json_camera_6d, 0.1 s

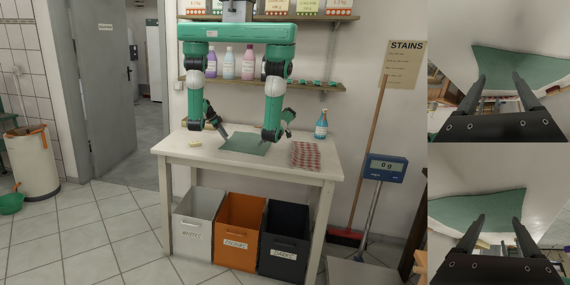R 291 -2 1658, -48 62 62, -60 29 -75, 63. L 77 -34 1724, 57 78 26, 9 -36 93, 62. Base. Camera 666, 2 -93 -37
{"right": {"position": [0.291, -0.002, 1.658], "rotation": [0.642, 0.730, -0.235, -0.600, 0.286, -0.747], "gripper": 0.063}, "left": {"position": [0.077, -0.034, 1.724], "rotation": [-0.820, 0.503, 0.273, 0.085, -0.364, 0.928], "gripper": 0.062}, "base": [0.000, 0.000, 0.000]}

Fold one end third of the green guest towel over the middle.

{"right": {"position": [0.291, -0.002, 1.658], "rotation": [0.641, 0.731, -0.235, -0.600, 0.287, -0.747], "gripper": 0.063}, "left": {"position": [0.078, -0.034, 1.724], "rotation": [-0.820, 0.503, 0.273, 0.086, -0.364, 0.928], "gripper": 0.062}, "base": [0.000, 0.000, 0.012]}
